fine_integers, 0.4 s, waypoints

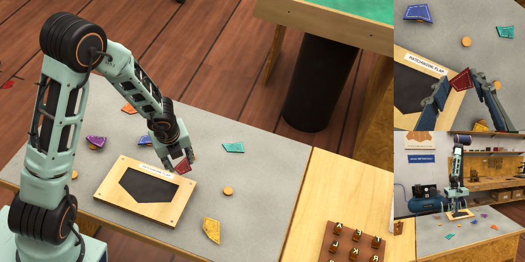R 460 -149 99, 35 -12 -93, 60 -73 32, 47. Base. Camera -469 -412 1209, 68 17 -71, 34 -94 10
46042,-14908,9921,26872,10040,4228,4676,0,0,0

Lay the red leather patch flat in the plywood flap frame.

45147,-9372,9149,30404,3467,2908,4101,-20,-5,-1
